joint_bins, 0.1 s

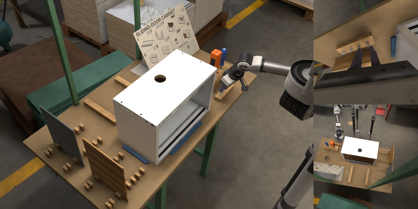R joints 105 72 -105 122 -123 71 -149, 607 -257 72, 33 -5 -94, 16 99 0, 23. Torso joints 671. Base. Camera 176 815 1114, 43 -54 -72, -78 -63 1

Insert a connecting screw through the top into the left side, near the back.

128 128 127 128 127 127 128 53 128 128 128 128
